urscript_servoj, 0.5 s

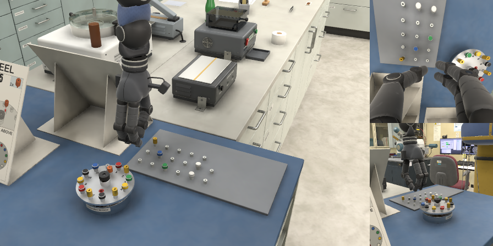R joints 86 22 -103 80 -70 1 61, 862 -50 104, 1 9 -100, 5 99 9, 15, tips 0 -20 176, 15 19 179, -15 18 178. Torso joints 874. Base. Camera 491 667 659, 27 -79 -55, -95 -32 0
servoj([1.5039, 0.3818, -1.8000, 1.3944, -1.2238, 0.0166, 1.0667])
rq_move(229)
set_thumb([0.000, -0.020, 0.176])
set_index([0.015, 0.019, 0.179])
set_middle([-0.015, 0.018, 0.178])
set_torso([0.874])
set_base([0.000, 0.000, 0.0000])

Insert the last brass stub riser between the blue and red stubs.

servoj([1.4762, 0.4962, -1.8351, 1.4106, -1.1772, 0.0129, 0.9681])
set_thumb([0.000, -0.021, 0.176])
set_torso([0.876])
set_base([0.000, 0.000, -0.0004])
